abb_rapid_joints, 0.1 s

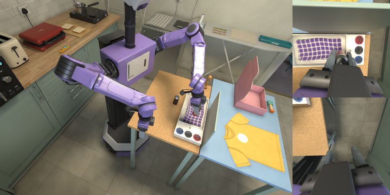R joints 160 42 20 117 -29 -78 28, 439 -271 182, 0 0 -100, 50 -87 0, 62. L joints 130 15 48 93 -52 -68 92, 574 78 156, 33 6 -94, 17 -98 0, 35. Torso joints 746. Base. Camera 702 -623 923, -41 53 -74, 73 68 8
T_ROB_R: MoveAbsJ [160.4,42.3,19.7,117.1,-29.0,-77.8,27.6], vmax, fine, tool0;
T_ROB_R: g_MoveTo 62.1;
T_ROB_L: MoveAbsJ [129.5,15.4,47.8,93.2,-51.6,-67.8,92.3], vmax, fine, tool0;
T_ROB_L: g_MoveTo 35.1;
Set_torso [746.1];
Set_base [0.0,0.0,0.0];

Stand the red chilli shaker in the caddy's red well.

T_ROB_R: MoveAbsJ [160.3,42.3,19.7,117.1,-29.0,-77.8,27.6], vmax, fine, tool0;
T_ROB_L: MoveAbsJ [119.3,3.0,48.0,72.7,-47.8,-70.1,93.5], vmax, fine, tool0;
T_ROB_L: g_MoveTo 0.5;
